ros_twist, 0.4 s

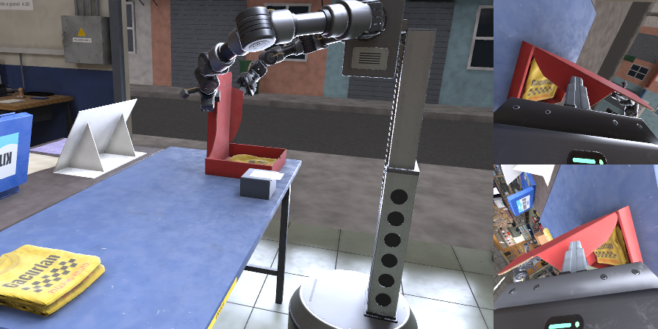R 638 -179 1087, 23 75 -62, -17 -59 -79, 0. L 628 195 1086, 27 -74 -62, 21 -58 79, 0. Base. Camera 11 1652 1331, 28 -92 -28, -95 -31 4

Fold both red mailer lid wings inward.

right_twist: {linear: {x: -0.027, y: 0.046, z: -0.004}, angular: {x: 0.03, y: 0.01, z: 0.00}}
right_gripper: {position: 0.000}
left_twist: {linear: {x: -0.026, y: -0.043, z: -0.003}, angular: {x: -0.02, y: -0.01, z: 0.00}}
left_gripper: {position: 0.000}
cmd_vel: {linear: {x: 0.000, y: 0.000}, angular: {z: 0.000}}
